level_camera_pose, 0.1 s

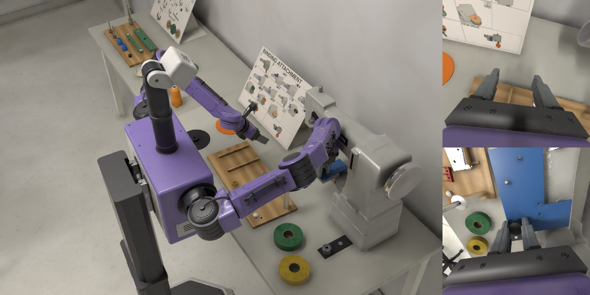R 284 1414 1293, 0 100 -1, 88 1 48, 24. L 68 1473 1561, 56 76 33, 51 -1 -86, 66. Base. Camera 1627, -4 70 71, 100 6 0
R571854573500600499588501548024 L517868640556576533551499414066 B500500500

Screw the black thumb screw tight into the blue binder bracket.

R571854573500600499544501590034
